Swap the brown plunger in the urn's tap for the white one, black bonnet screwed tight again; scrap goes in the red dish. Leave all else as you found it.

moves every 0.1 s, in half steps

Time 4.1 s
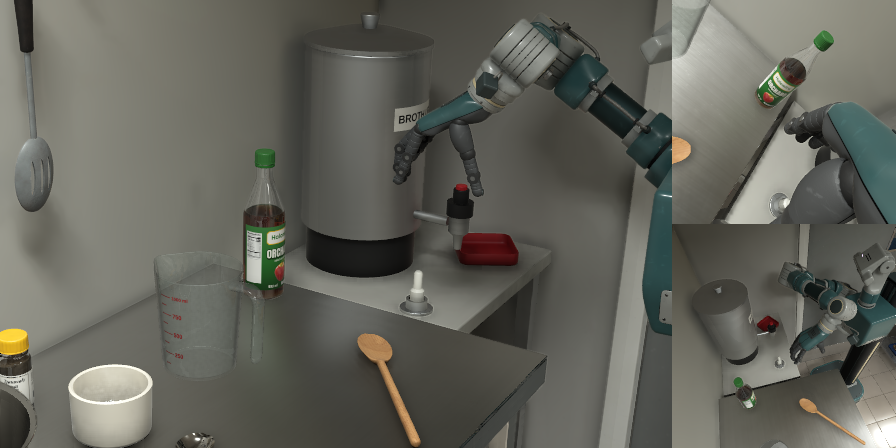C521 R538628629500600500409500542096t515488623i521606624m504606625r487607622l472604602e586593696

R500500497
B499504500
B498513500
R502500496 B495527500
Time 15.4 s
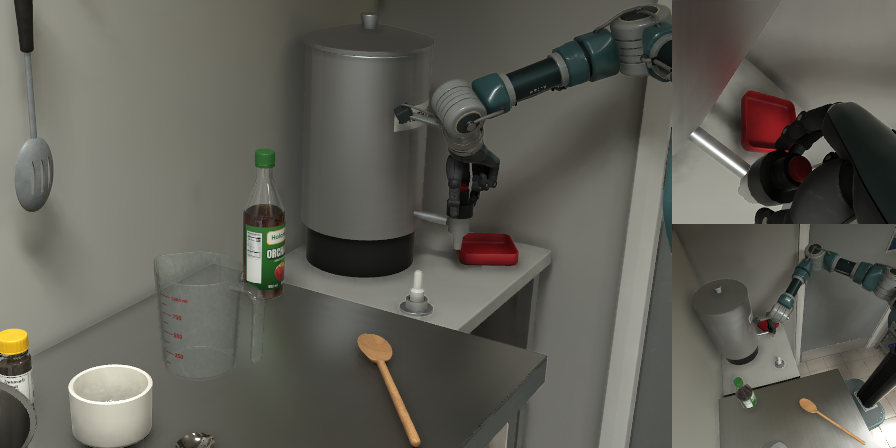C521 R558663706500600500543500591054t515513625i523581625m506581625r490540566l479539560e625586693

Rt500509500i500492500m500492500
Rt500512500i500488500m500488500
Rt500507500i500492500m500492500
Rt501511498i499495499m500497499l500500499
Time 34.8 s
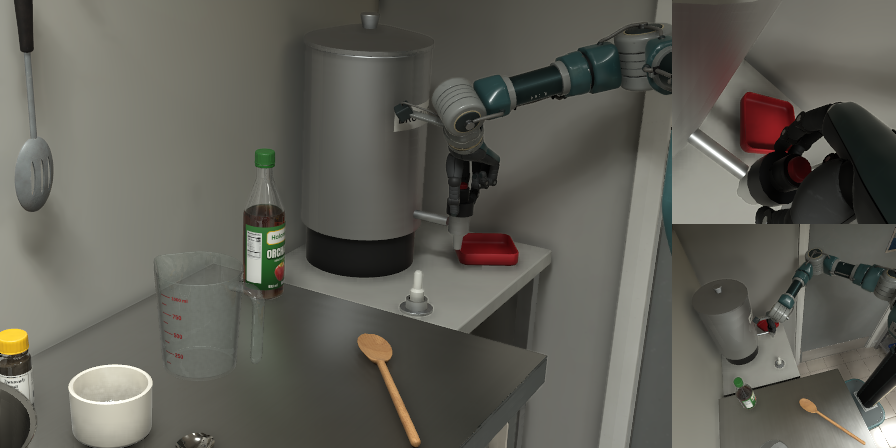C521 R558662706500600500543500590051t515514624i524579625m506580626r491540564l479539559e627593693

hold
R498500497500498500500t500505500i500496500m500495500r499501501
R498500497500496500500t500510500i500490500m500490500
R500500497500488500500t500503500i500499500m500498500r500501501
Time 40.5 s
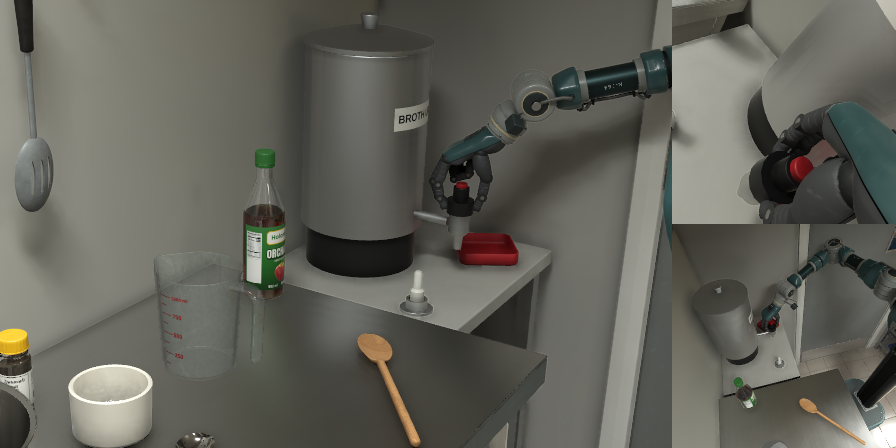C521 R558662706500600500403500525040t514520624i524575625m506574625r490541557l478541552e661592690

Rt501512498i500494499m500494498
R501498494500502500500t500503500i500498500m500498500l500499500
R501498494500506500500t500499500i500501500m500501500r500499501l500499501
R501498494500514500500t500499500i500502500m500501500
R502500496500526500500t501499500i500502500m500502500
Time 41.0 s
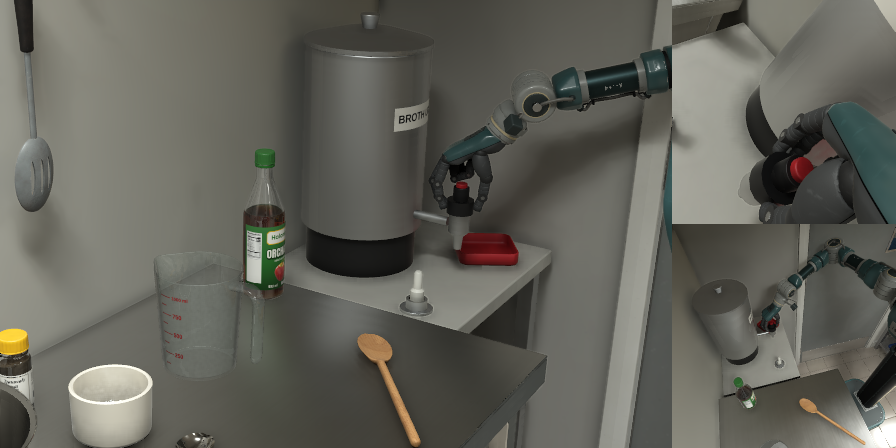C521 R558662706500600500404500529043t513518625i524576626m505576626r490540557l478541552e661592690

R502500496499548498500t501498500i500503500m500502500e492496503
R502500496499566498500t501495500i500504500m500504500r500500502l501500501
R500498497500580500500r500500504l501498503
R500500500502594499500t500498500i500501500m501501500r500499504l501498505e448498515
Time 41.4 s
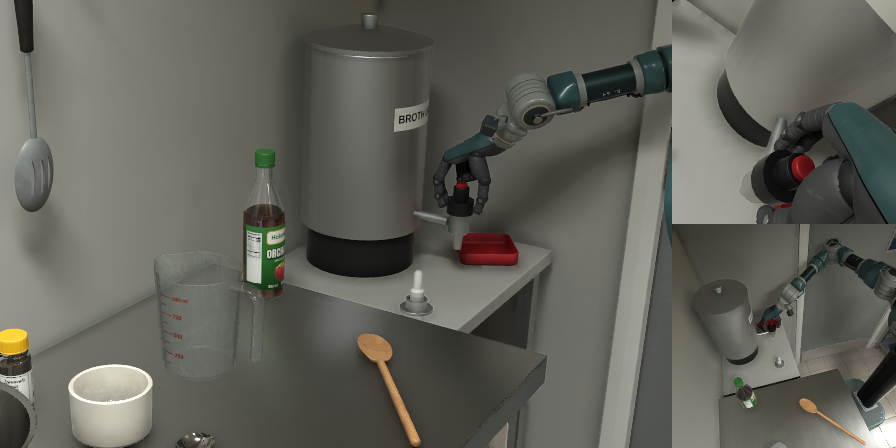C521 R558662706501600499424501565051t514514625i524580626m506580626r490540559l479540553e658591691

R499498498502606499500r500501504
R499498498500614500500t501500500r500501503l500500503e404496516
R500500497500618500500r500501503l500500503
R500498497502620499500l500500502
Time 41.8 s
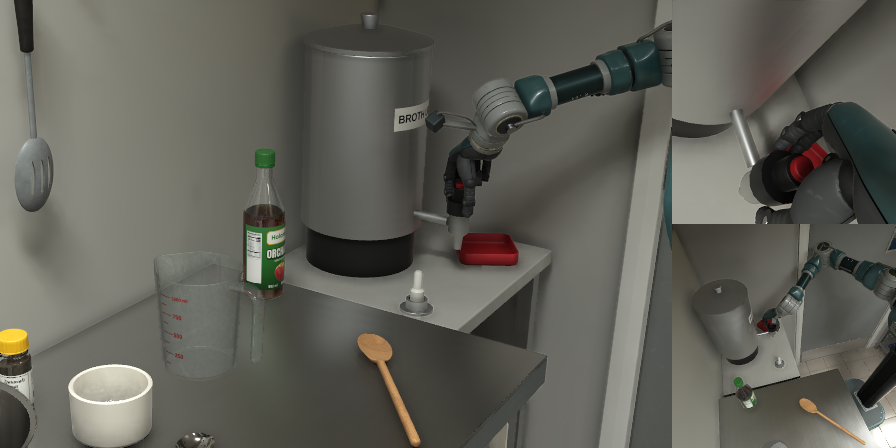C521 R558662706499600499480501598051t515514625i524580626m506580626r490541563l479539558e640591694

R502498496500612497500r500500502
R504498495500574497500
hold
R505498496499506498500
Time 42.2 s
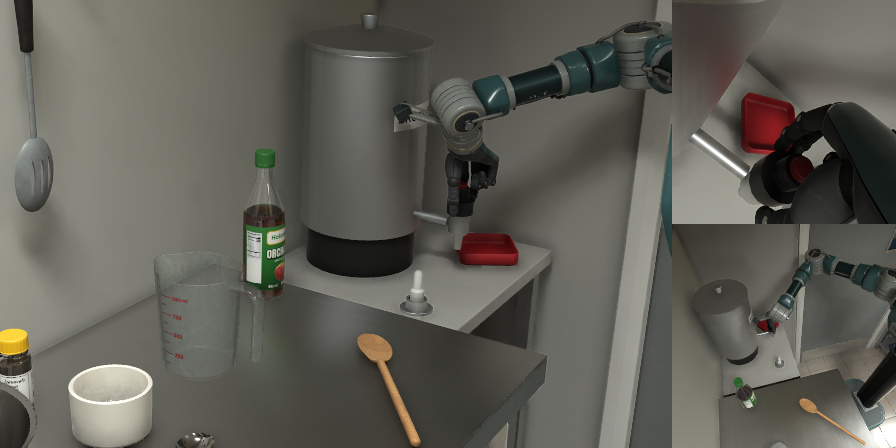C521 R558662706500600500543500591051t515514625i524580626m506580626r490541566l479539559e627592693

R502498496
hold
R498498497500498500500t500506500i500494500m500494500
Rt500511500i500488500m500489500
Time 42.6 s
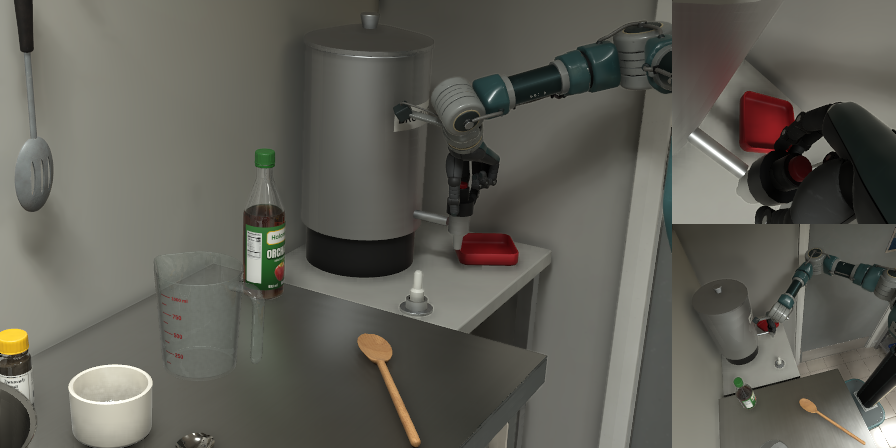C521 R558662706500600500543500590049t515515625i524579626m506578626r490541566l479539559e627592693

R502498499500492500500t500504499i500498499m500498499
R500498497500482500500t500508498i499497499m500497498r500500498l500500499
R500500497501456502500t501515497i499494499m500495498r500500497l501500497
R500498497501422502500t500516497i499492499m500493498e569488505
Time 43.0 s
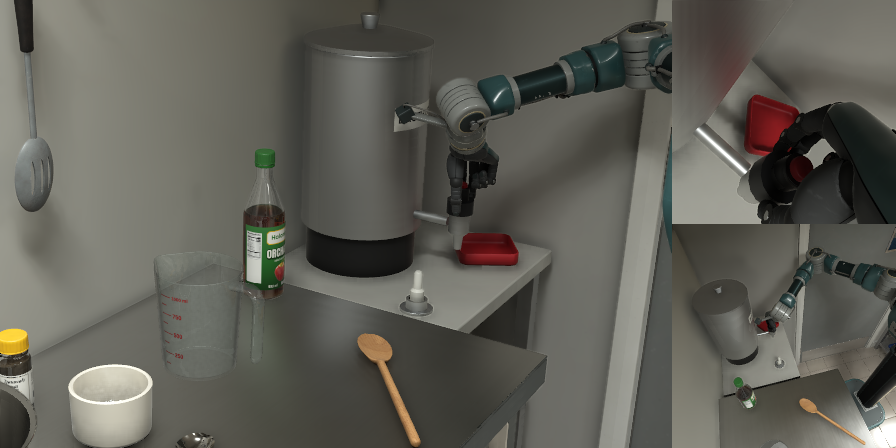C521 R558662706501600500534500594041t516519624i524576625m506575625r490541565l479539559e630592694

R502496499500394500500t501516497i499491499m500491498r500500497l501501497
R500498497500382500500t501517497i499490498r500500497
R500498497501384502500l500500498
R501498494500390503500r500500497l500500498
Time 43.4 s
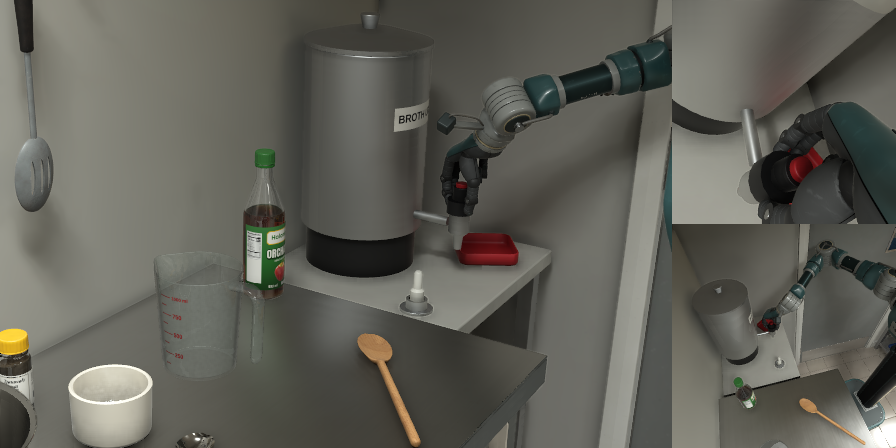C521 R558662706501600500455501589040t515520624i523575625m506574625r491541561l479540555e649591693

R501498494500398500500
R501498494500410500500r499501497l500501498
R499498496498422501500
R499498496498430501500
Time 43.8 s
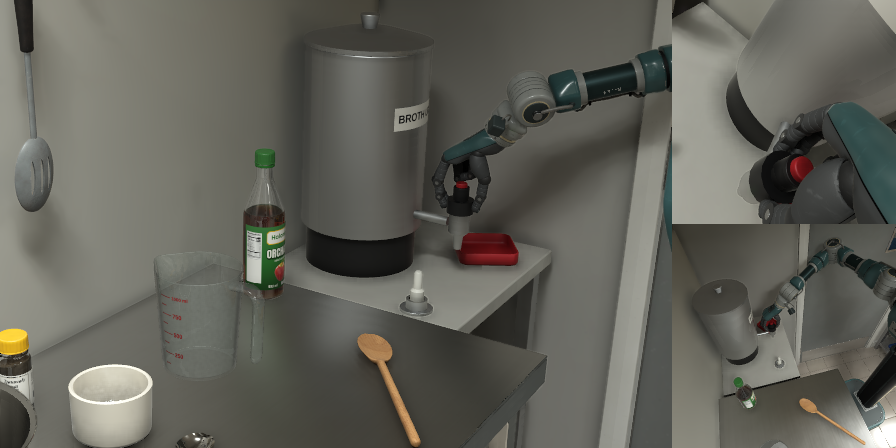C521 R558662706501600500410501544040t515520624i523575625m506574625r490541558l479540552e660591690

R499498496500454503500r500501499l500501499
R501498494501480502500
hold
Ri500491499r500501499l500501499
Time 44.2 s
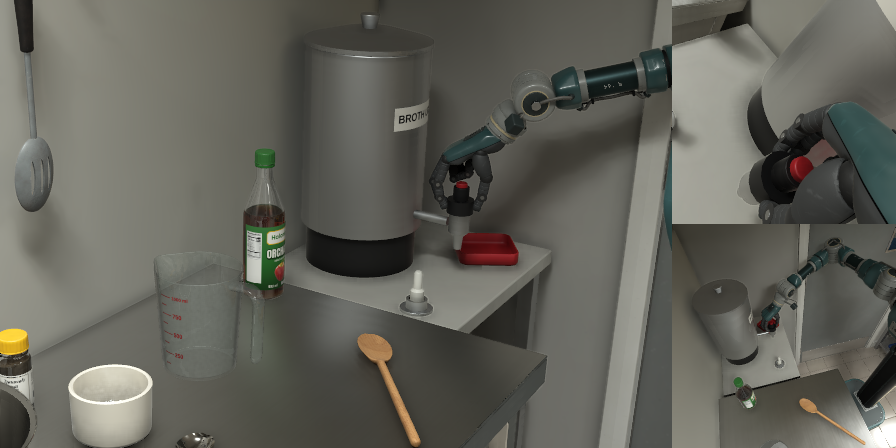C521 R558662706500600500403500525040t515520624i523574625m506574625r490542557l478541552e660591690

hold
Rt501510498i500495499m500496499
R501498494500502500500t500501500i499500500m500499500r500499501l500499501
R499498496500508500500t500499500i499501500m500501500
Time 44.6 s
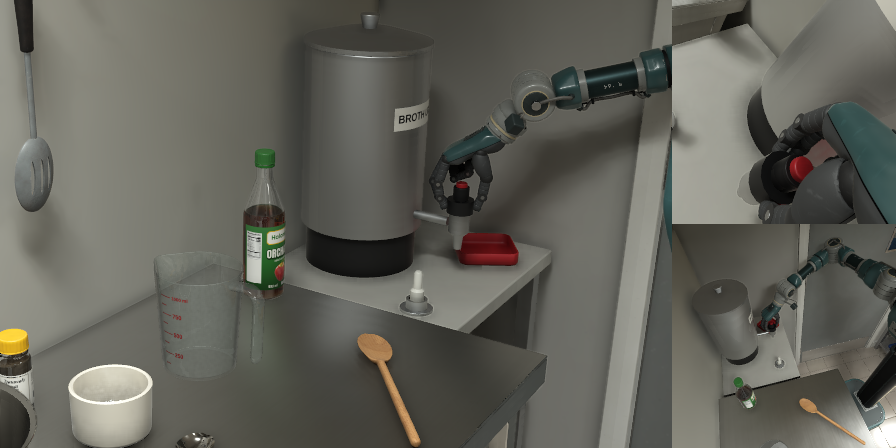C521 R558662706500600500403500525041t514519624i524575625m506574625r490542556l478542551e660591690

R499498496500516500500t500499500i500502500m500501500
R501498494500532500500t501498500i500502500m500502500
R502500496499554498500t501498500i500503500m500503500
R502500496500572500500t501496500m500504500
